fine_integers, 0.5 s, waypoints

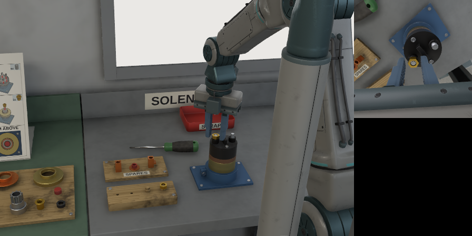R 484 145 138, 0 0 -100, -44 -90 0, 27. Base. Camera -546 326 730, 88 -7 -47, -6 -100 3
48353,14507,13817,30578,-7123,20,2717,0,0,0

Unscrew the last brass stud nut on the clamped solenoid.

48370,14481,13788,21824,-22559,-6,2717,68,1,-3
